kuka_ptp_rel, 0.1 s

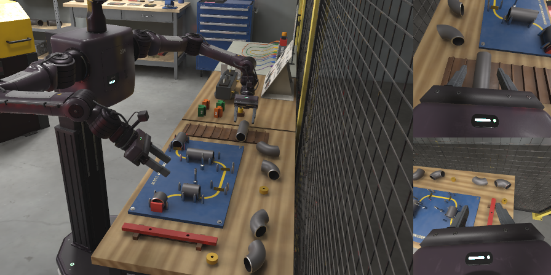R joints 80 90 -78 113 -42 6 -94, 556 -332 238, 66 38 -64, 50 -87 0, 63. L joints 68 70 -83 62 -66 45 -168, 508 422 73, 21 -68 -70, -96 -29 0, 71. Torso joints 745. Base. Camera 1081 -1144 818, -39 80 -45, 89 45 2

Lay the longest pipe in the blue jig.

R: PTP_REL {A1 0.01, A2 -0.06, A3 0.00, A4 -0.05, A5 -0.03, A6 -0.01, A7 0.00}
L: PTP_REL {A1 -1.00, A2 -0.75, A3 -0.41, A4 -0.97, A5 1.06, A6 0.79, A7 -0.82}
